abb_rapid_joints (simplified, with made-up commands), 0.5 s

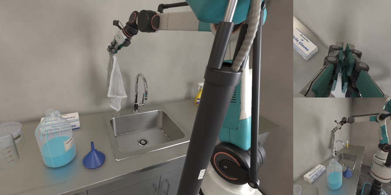R joints -21 18 93 23 47 152, 742 347 515, 54 50 -68, 65 -76 -5, 6. Torso joints 213. Camera -226 403 684, 86 -26 -44, -26 -96 7
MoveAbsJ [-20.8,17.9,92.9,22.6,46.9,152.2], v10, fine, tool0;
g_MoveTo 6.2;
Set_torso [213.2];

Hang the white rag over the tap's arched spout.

MoveAbsJ [-14.7,15.5,91.8,20.0,50.2,152.3], v200, fine, tool0;
g_MoveTo 7.2;
